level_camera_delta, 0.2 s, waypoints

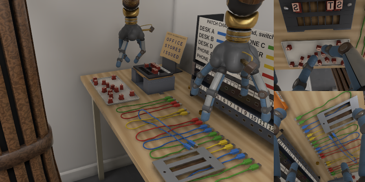R 259 333 647, 0 100 0, -69 0 73, 195, tips 0 -110 179, 109 0 179, 0 109 179, -109 0 179. L -26 389 1229, 1 100 0, 91 -1 -40, 21, tips 0 21 179, 146 0 157, 0 -20 179, -146 0 157. Camera 550, 0 42 91, 100 0 0

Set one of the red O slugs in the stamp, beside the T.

R500500500500500500500t500500500m500500500 L452513503499538501500t500500500i499500501m500500500r500500500
